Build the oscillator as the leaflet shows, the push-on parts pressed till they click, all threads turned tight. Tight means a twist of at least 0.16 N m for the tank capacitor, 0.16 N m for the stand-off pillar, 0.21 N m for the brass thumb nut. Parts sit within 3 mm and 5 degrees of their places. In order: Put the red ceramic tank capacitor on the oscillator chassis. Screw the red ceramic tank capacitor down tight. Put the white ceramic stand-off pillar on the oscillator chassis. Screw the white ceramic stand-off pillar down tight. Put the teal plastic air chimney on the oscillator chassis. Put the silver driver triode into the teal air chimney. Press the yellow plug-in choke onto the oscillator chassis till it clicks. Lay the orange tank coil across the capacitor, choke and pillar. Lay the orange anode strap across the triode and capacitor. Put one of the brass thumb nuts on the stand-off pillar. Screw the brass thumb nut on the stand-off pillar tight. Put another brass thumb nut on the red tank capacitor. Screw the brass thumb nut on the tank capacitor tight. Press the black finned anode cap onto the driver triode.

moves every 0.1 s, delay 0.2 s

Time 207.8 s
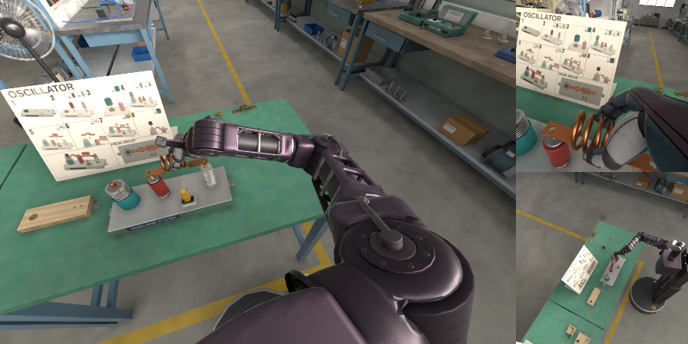C552 R449599337445582483472500596034t512515604i520562605m505562606r492536547l482535543e545584327 E468552

R500504499t504524494m500486495e503495502
R500504499e503495502
R500503499e503495502
R500503498e503495502
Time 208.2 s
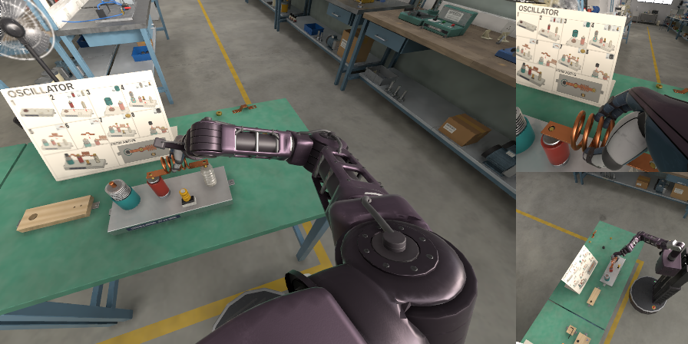C552 R449601337446582483473502596034t512515604i520562605m505562606r492536547l482535543e545582328 E468552

R500504498e503497501
R500504499
R500504499
R500504499
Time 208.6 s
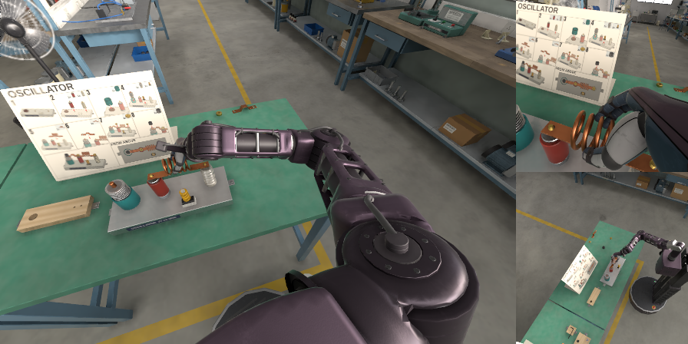C552 R449603337446582484473502596035t513515604i520562605m505562606r492536547l482535543e546581328 E468552

R499504499
R499504498
R499499499
hold
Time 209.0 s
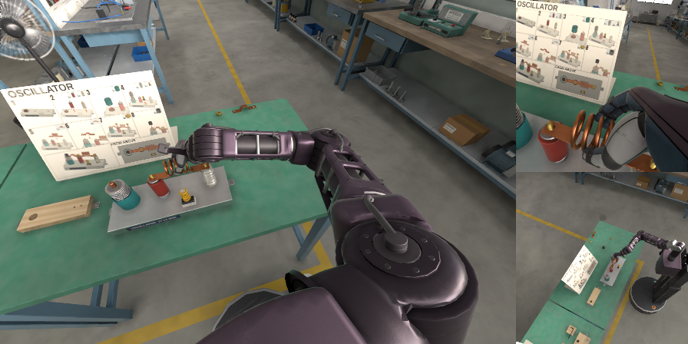C552 R449604337446582484473502596035t513515604i520562605m505562606r492536547l482535543e546581328 E468552

R499499499
hold
hold
Rt502524494m500488496
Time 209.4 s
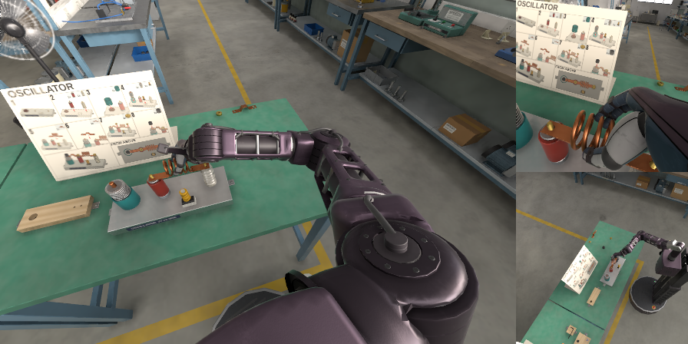C552 R449604337446582483473502596034t513515604i520562605m505562606r492536547l482535543e546581328 E468552

Rt501521495i499489498m500490497r500500501
Rt500507499i499500500m500500499r500499503l501499503
Rt500491501i500512501m501512500r500498507l501498505
Rt500485500i500516500m500516500r500499505l501498506
Rt500484499i499515499m500516499r500499504
Rt500490499i500507499m500507499r500500503l500499502
Rt500497500i500501500r500500504l500500501
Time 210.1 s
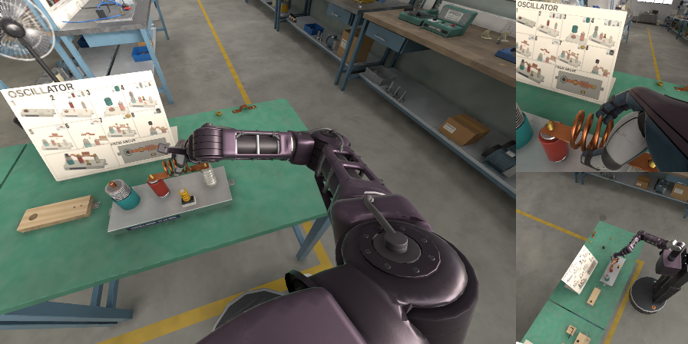C552 R449604337446582483473502596052t513508605i520573606m505572606r492534552l482533548e546581328 E468552

Ri500499500m500499500r499500504
R501496499t500501500r499499504
R506489501
R513480503
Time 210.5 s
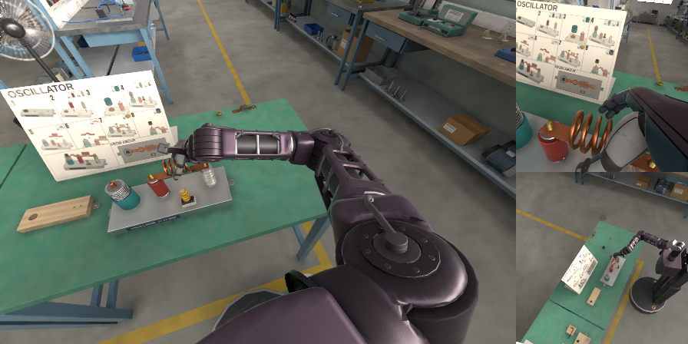C552 R449604337446582484473502596067t512499604i520579606m505579605r492534556l482533550e546581328 E468552

R520472505r500500499e518481504
R528472509501501498500e527470505
R539478515501502496500e536469501
R547485519502503495500r501500499e542476494
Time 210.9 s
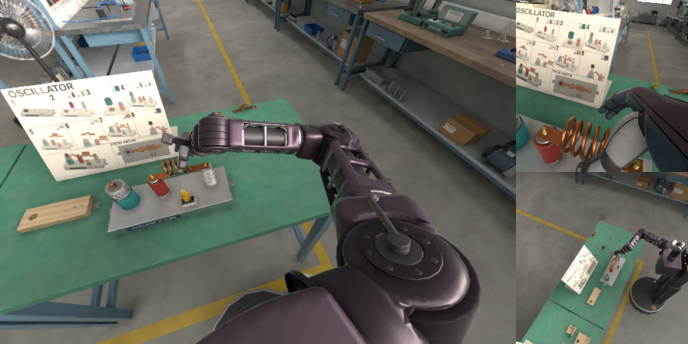C552 R454597339446582484474502596066t512500604i520579605m505579605r491533558l482533550e550577329 E468552

R550490521502504494500e543483489
R549494521502504494500r500500499e539483487
R548498522501504494500
R548499522501504494500
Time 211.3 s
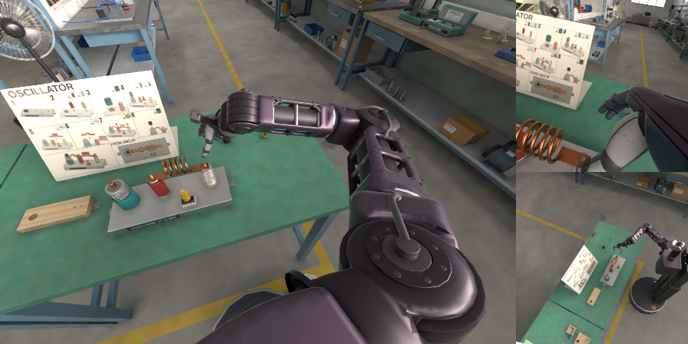C552 R472590346450586488478501598066t512500604i520579605m505579605r492533557l482533550e566567327 E468552

R549501522502504493500
R549502522502504493500
R548503522501504494500
R549505523501504494500
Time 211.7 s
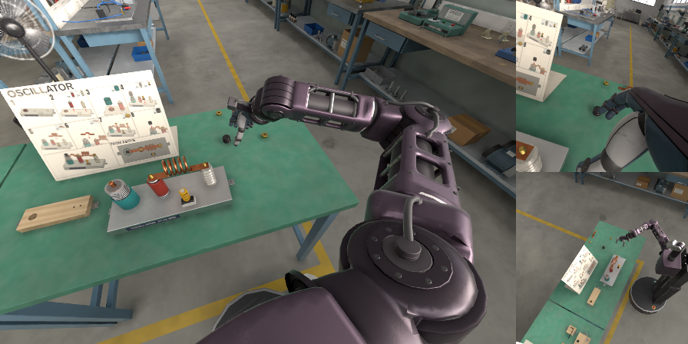C552 R493590356457590493484500599066t512500604i520579605m505579605r491533556l482533550e581561321 E468552

R548506523502504493500
R548507523502504493500
R548507523501504494500
R547509523501504494500
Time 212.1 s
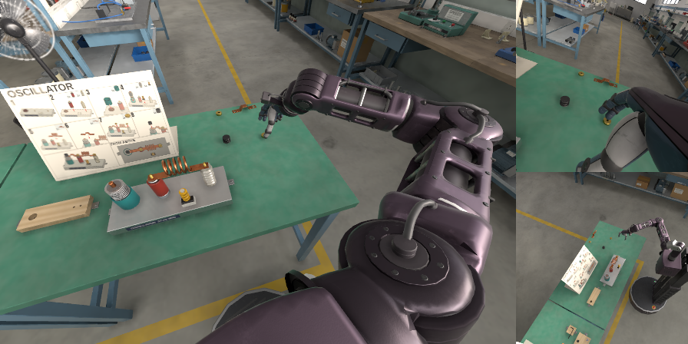C552 R514592366465594497489500599066t512500604i520579605m505579605r491533556l482533550e592556313 E468552

R547510523501504493500
R548511523501504493500
R547511523501504494500
R547512523501505493500
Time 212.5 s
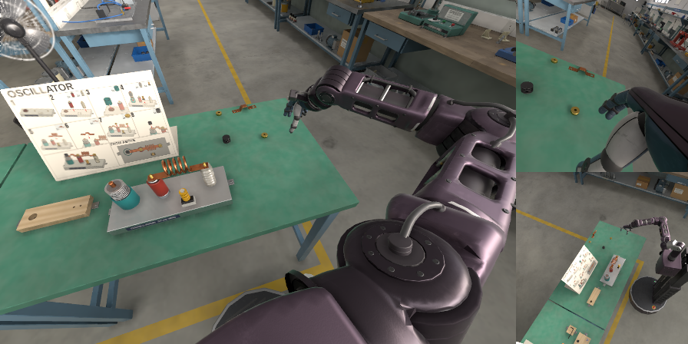C552 R534596377474596500494499600066t512500604i520579605m505579605r491533556l482533550e597554307 E468552

R546514523501505493500
R546516523501504493500
R545517522501504494500
R545518522501504494500
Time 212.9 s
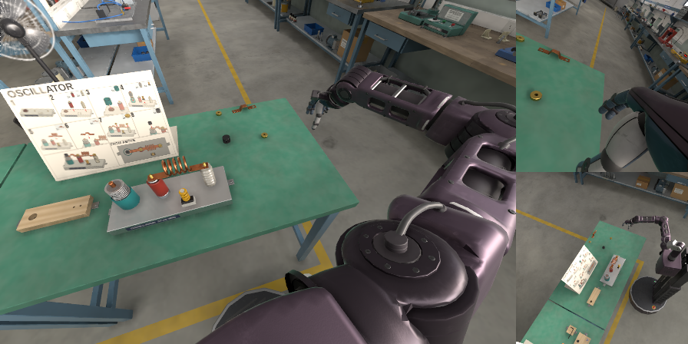C552 R554601387482598502500498600066t512500604i520579605m505579605r491533556l482533550e598553305 E468552

R544520522501505493500
R542522522500505493500
R538524520500504494500
R532524516500503494500
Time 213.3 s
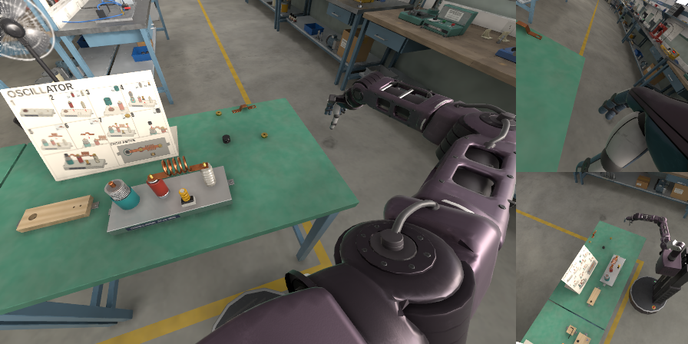C552 R574609396491600503506497600066t512500604i520579605m505579605r491533556l482533550e596556308 E468552

R523522512501503495500
R514516507
hold
R500501500
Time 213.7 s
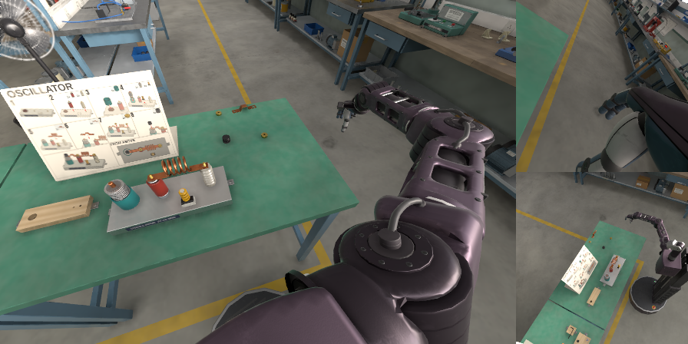C552 R588619403499600503510497599066t512500604i520579605m505579605r491533556l482533550e590562313 E468552

R498499499500500499500
hold
hold
hold
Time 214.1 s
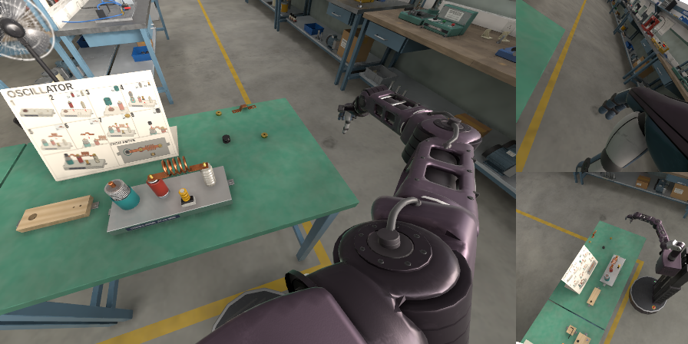C552 R590621404500600503511497599066t512500604i520579605m505579605r491533556l482533550e589563314 E468552

R499499499
B501499503
B505495514
B511489528
B516484542
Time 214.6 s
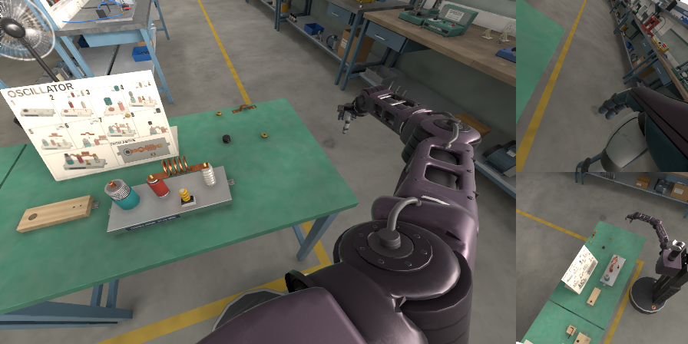C552 R589621405500600503511497599066t512500604i520579605m505579605r491533556l482533550e589563314 E468552

B521480554
B525477563
B527475568
B528475572
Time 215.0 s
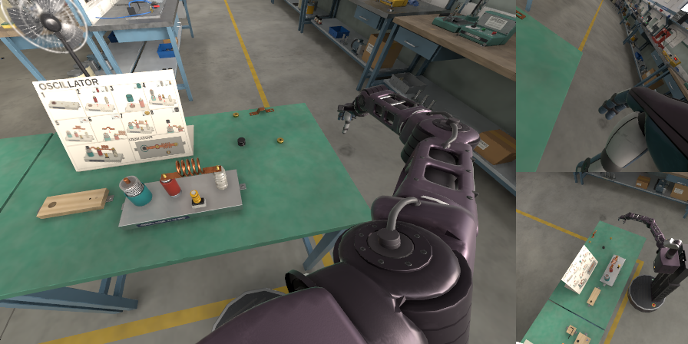C552 R589621405500600503511497599066t512500604i520579605m505579605r491533556l482533550e588563315 E468552

B527475570
B526476567
B523479559
B520482550
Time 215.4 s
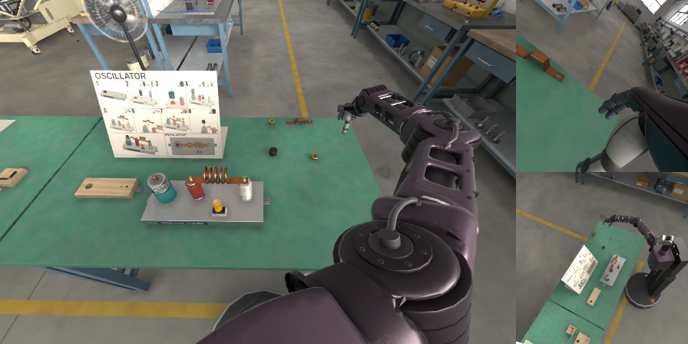C552 R589621404500600503511497599066t512500604i520579605m505579605r491533556l482533550e589563314 E468552

B514486537
B509491523
B503497509
hold
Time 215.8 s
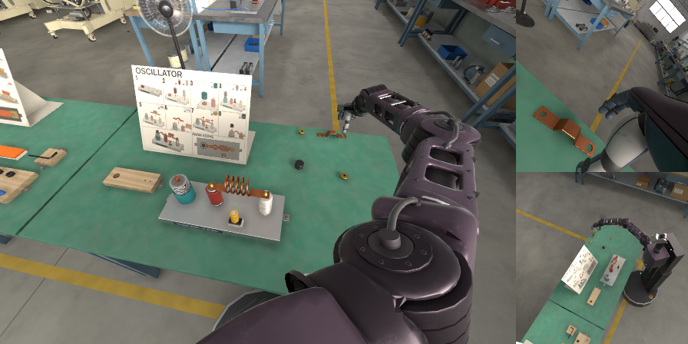C552 R589621404500600503511497599066t512500604i520579605m505579605r491533556l482533550e589563313 E468552

hold
hold
hold
hold
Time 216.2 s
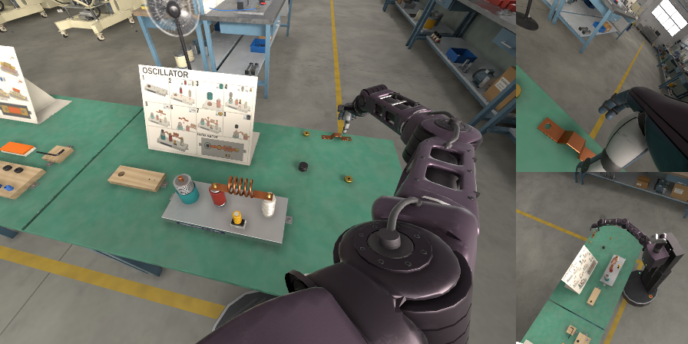C552 R589620404500600503511497599066t512500604i520579605m505579605r491533556l482533550e589563314 E468552

hold
R499499498t500502500i500499500m500499500
R499504499t500513500i500488500m500488500
R499510500
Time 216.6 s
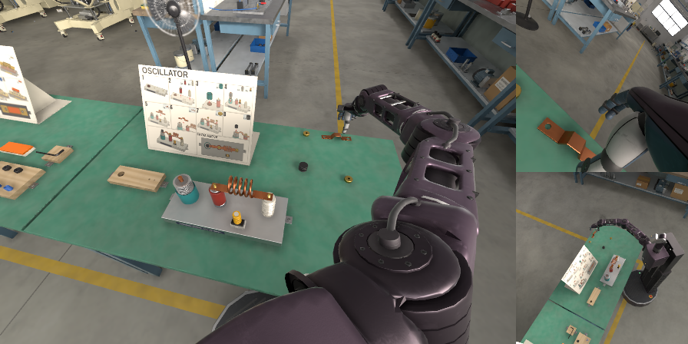C552 R589621404500600503511497599066t512500604i520579605m505579605r491533556l482533550e589563314 E468552

R498514500500499500500t500512500i500489500m500488500
R498515500t500504500i500499500m500498500r500501499
R499515500t501510499i500496499m500495499r500500498l500500499
R499515499t500501500i500498500m500498500r500500499l500499500
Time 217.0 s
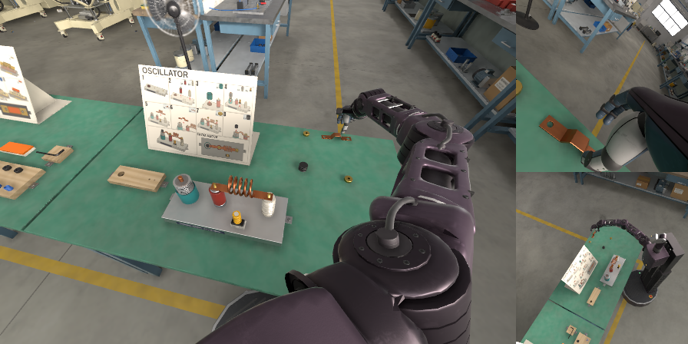C552 R589625405500600503511497599042t512512604i520567605m505567605r491533556l482533550e587565315 E468552

R499513499t501509499i500493499m500494499r500500498l500500499
R499512499t500497500i500499500m500500501r500500501l500500501
R499509499
R499506499
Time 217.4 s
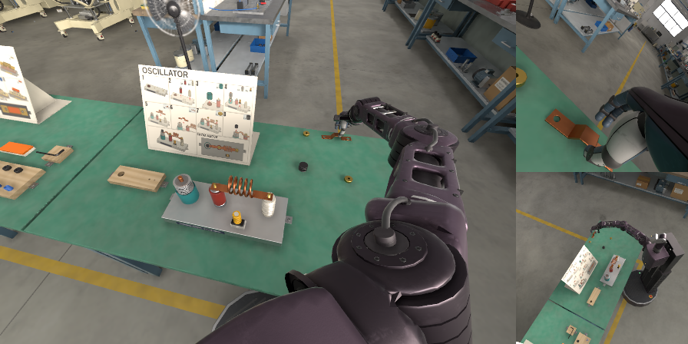C552 R589631405500600503510497599032t513518604i520563605m505563605r491533555l482533549e585568316 E468552

R499503499
hold
hold
hold
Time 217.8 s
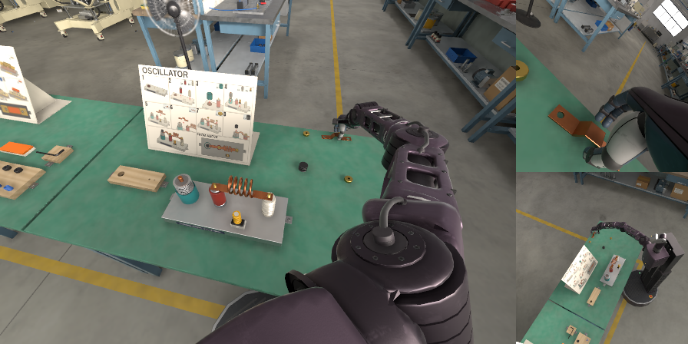C552 R589634405500600503510497599035t513515604i520563605m505564606r492533556l482533550e583570317 E468552

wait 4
Rt500504501i500496501m500494500
R499499498501500499500
Rt500504500i500495500m500494499
Rt500505500i500493500m500494500
Rt500505500i500493500m500495500
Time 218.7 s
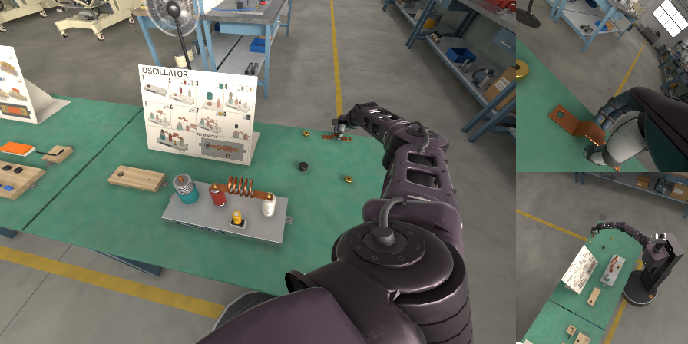C552 R589634405501600504510496599028t513518605i520560606m505558606r492533556l482533550e583570317 E468552

Rt500505500i500494500m500495500
Rt500502500i500493500
Rt500505499i500497499m500498499r500500499
Rt500509497i499496498m500497498r500500498l500500498
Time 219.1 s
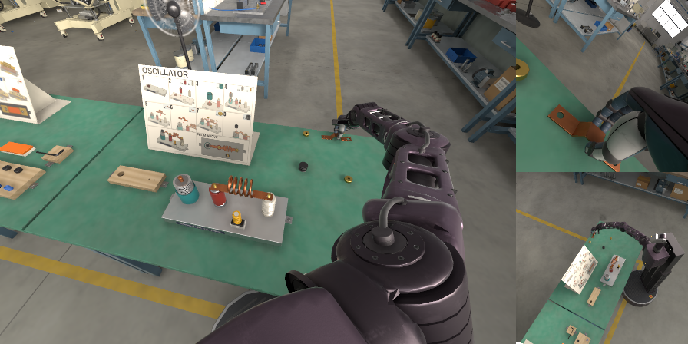C552 R589634405501600504510496599019t513522605i520554606m505554606r492533556l482533550e584570316 E468552

Rr500500497l501500498
Rt501510498i499494499m500495499
Rr500500497l501500498
hold
R498497498
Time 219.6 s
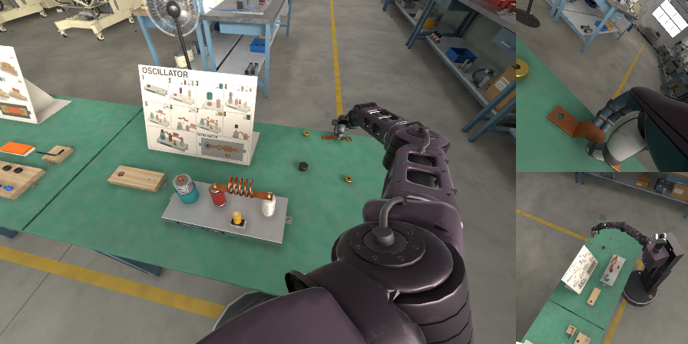C552 R589634405501600504510496599018t513522604i520553606m505553605r492533553l482533548e583570316 E468552

R498490498r500500498l500500498
R498482498500499500500
R495476496500495500500
R490472493500489500500
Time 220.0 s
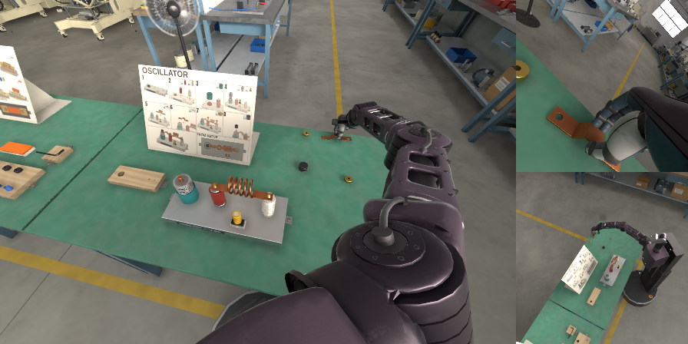C552 R589633405501600504510496599018t513522605i520552606m505553606r492533551l482533546e584569316 E468552

R486470490499485500500i499495498r500501499l500501499
R482470487499482500500
R478472485499481501500
R475473484500480501500
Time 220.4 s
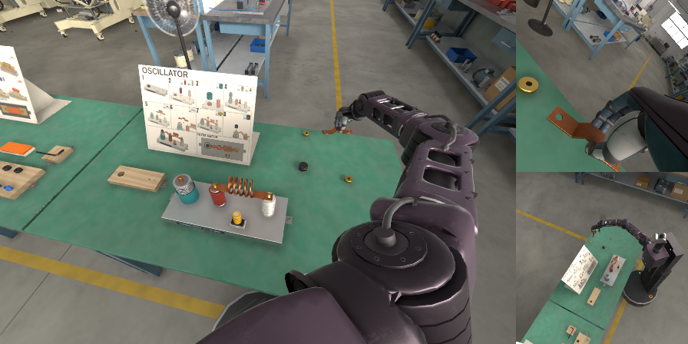C552 R586623403501600504497496600018t513522605i520552606m505553606r492533550l482533545e590564313 E468552

R474475484500481500500r500501499l500501499
R473477483499481500500
R472479482499481500500
R471481482499480500500
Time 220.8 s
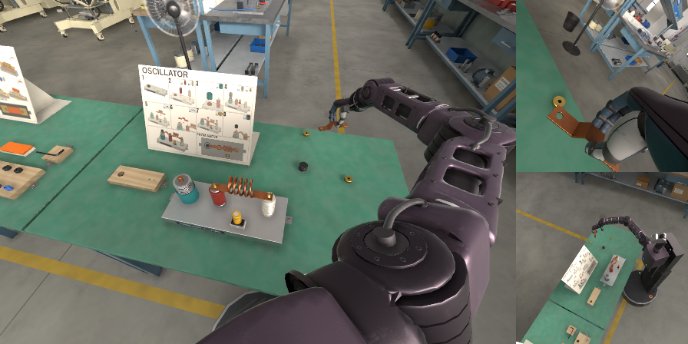C552 R577612397500600503470497595018t513522605i520552606m505553606r492534549l482534544e595558309 E468552

R470482481499480500500
R470483481499481500500
R470485481499481500500
R469485481499480501500
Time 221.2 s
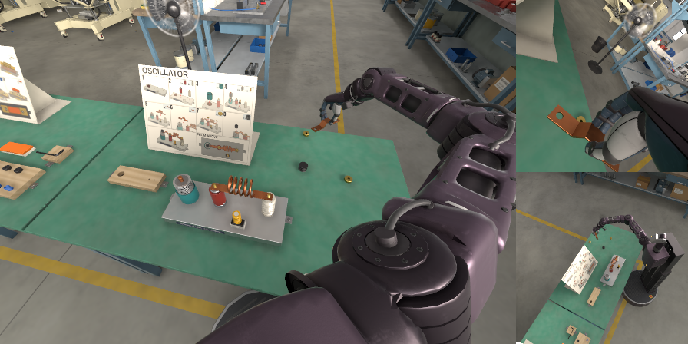C552 R565604390500600502445498584018t513522605i520552606m505553606r492535548l482535543e597555307 E468552

R468487480499480500500
R468488480499481500500
R468488480499481500500
R468489480500481500500
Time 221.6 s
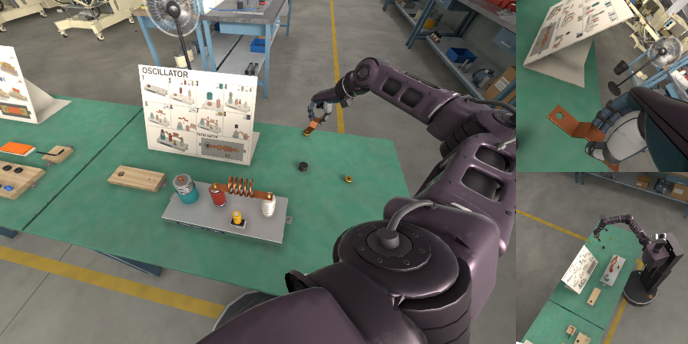C552 R553598382500600501425499566018t513522605i520552606m505553606r492535548l482535543e597554307 E468552

R468490480500481500500
R469491480499481500500
R469492481499482500500
R472493483500483500500t502510498r500501500e491503510
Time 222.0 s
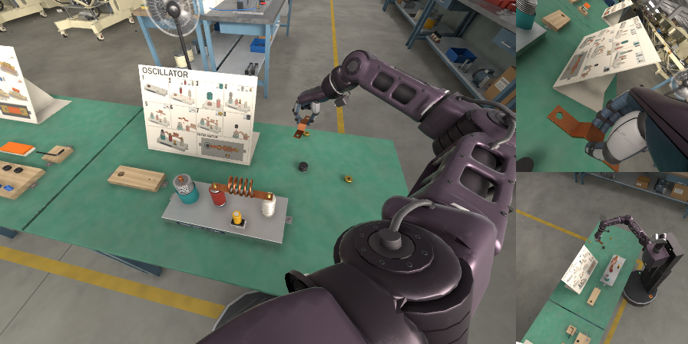C552 R540594374500600501410499543018t513522605i520552606m505553606r492535548l482535543e595555309 E468552

R477495485500486500500e492501508
R482496488500490500500
R490498493499495500500
hold
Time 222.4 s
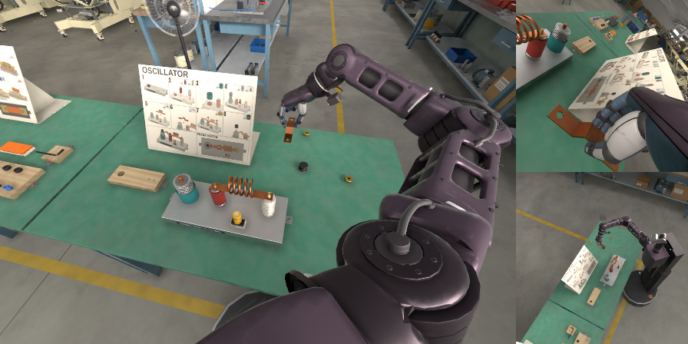C552 R529591367500600501402500520018t513522605i520552606m505553606r492535548l482535543e592556312 E468552

R499499499
hold
hold
R499497499
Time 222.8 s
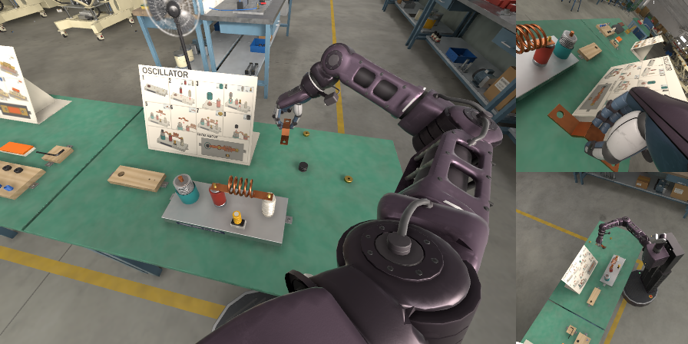C552 R527591365500600500401500516018t514522605i520552606m505552606r492536548l482535543e591557313 E468552

R499492499e500493500
R499485499e500485500
R499478499e500478500
R499473499e500476500
R500471499e500476500
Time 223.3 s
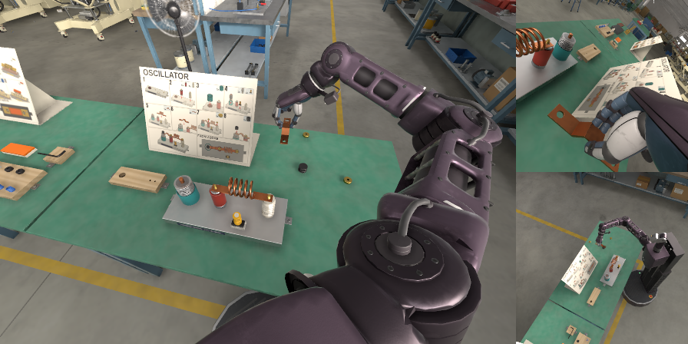C552 R527591365500600500401500516018t514522605i520552606m505552606r492536548l482535543e591557313 E468552

R500475499e500478500
R499476499e500478500
R499477499e500477500
R499476499e500477500
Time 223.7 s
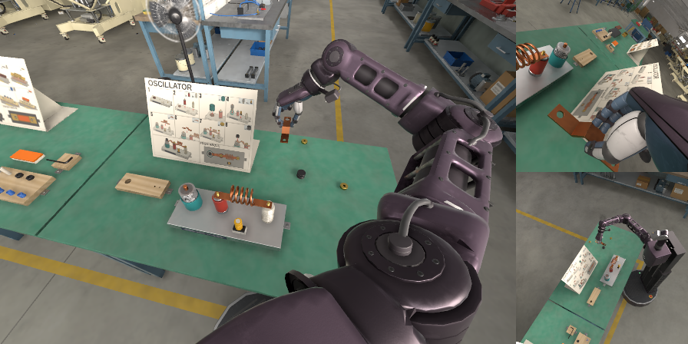C552 R527589365500600500401500516018t514522605i520552606m505552606r492536548l482535543e591557313 E468552

R499477499e500477500
R499477499e500477500
R499481499e501477499
R499488499e501483499
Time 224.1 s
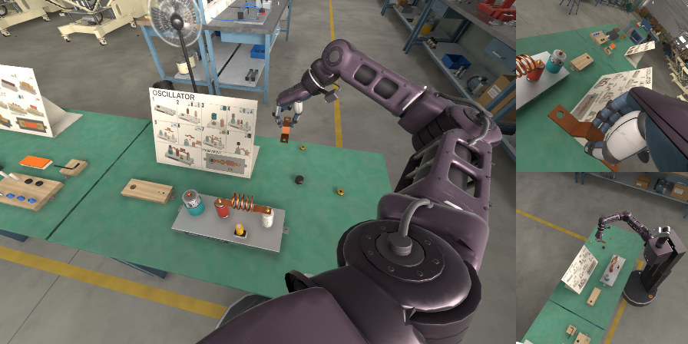C552 R527589365500600500401500516018t514522605i520552606m505552606r492536548l482535543e590557313 E468552

hold
Rt500510498i500495499
R500499499
hold
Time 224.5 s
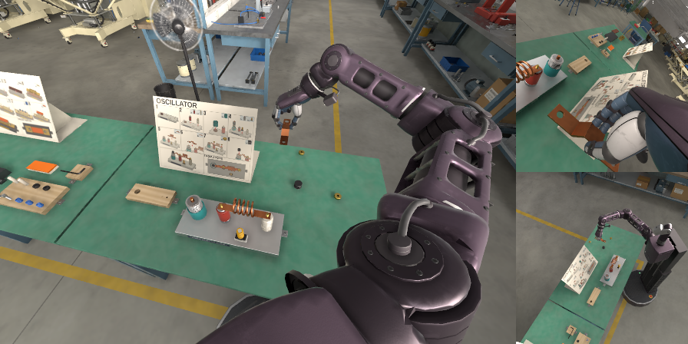C552 R527591366500600500401500516018t514522605i520552606m505552606r492536548l482535543e591557313 E468552

hold
R490499503500495500500
R481501508500491500500
R470503513500487500500
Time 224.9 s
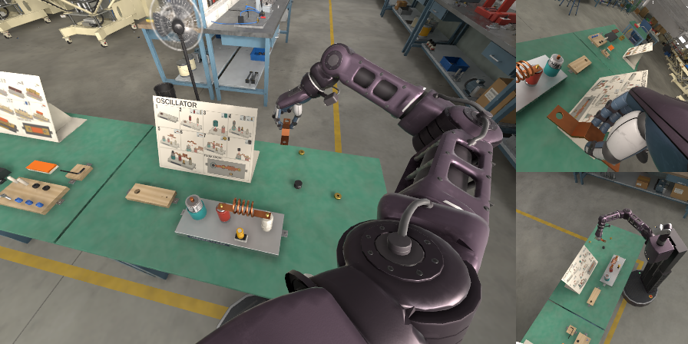C552 R527591365500600500401500516018t513522605i521552606m505553606r492536548l482535543e591557313 E468552

R463505514501484500500e462507526
R457505512501482500500e457499527
R455506508500481500500e456494523
R453507503500481500500e455489521
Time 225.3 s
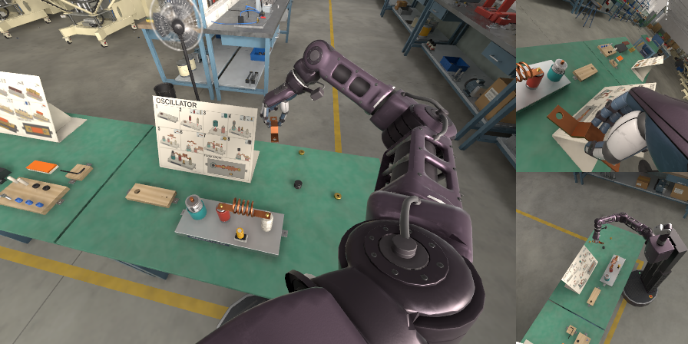C552 R516593370500600500400499498018t513522605i521552606m505553606r492536548l482535543e579561322 E468552

R452508499501481500500e454489518
R453509495501481501500e455490514
R455510490500480501500e454491511
R457511485500481500500e457492507
